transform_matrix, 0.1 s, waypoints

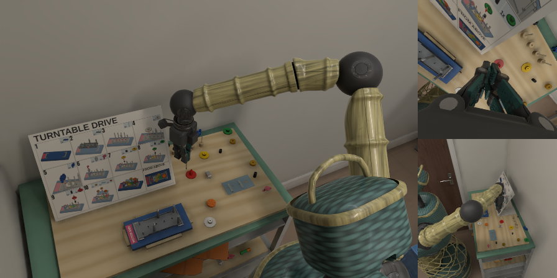R 661 80 166, 1 0 -100, 55 -84 0, 2. Camera -80 359 1059, 63 -32 -71, -37 -92 8
matrix: 0.836 0.549 0.007 0.661 0.549 -0.836 -0.001 0.080 0.006 0.005 -1.000 0.166; gripper: 0.002

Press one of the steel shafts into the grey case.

matrix: 0.835 0.550 0.000 0.589 0.550 -0.835 0.001 0.131 0.001 -0.001 -1.000 0.165; gripper: 0.000
